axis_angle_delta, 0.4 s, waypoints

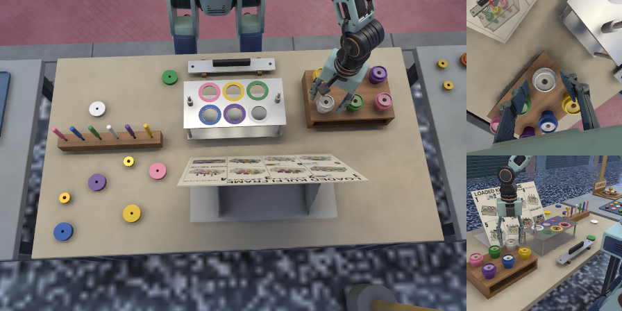R 445 310 110, 0 0 -100, -53 -85 0, 71. Base. Camera 907 18 1022, -32 2 -95, 4 100 1

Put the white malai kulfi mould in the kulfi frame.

position: 0.0 0.0 0.0; rotation: 0.70 -0.72 0.01 0.1; gripper: 4.4
base: 0.0 0.0 0.0
